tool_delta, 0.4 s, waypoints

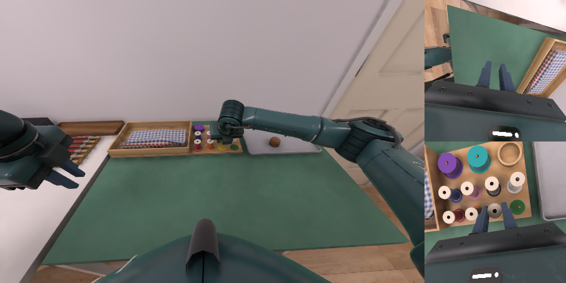R 44 378 437, -4 86 50, 99 -1 10, 27. L -324 285 190, -1 99 15, -4 -15 99, 18. Base. Camera 437, 0 66 75, 100 0 0

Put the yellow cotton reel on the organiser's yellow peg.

R495500507500500500498 L500500500 B500500500
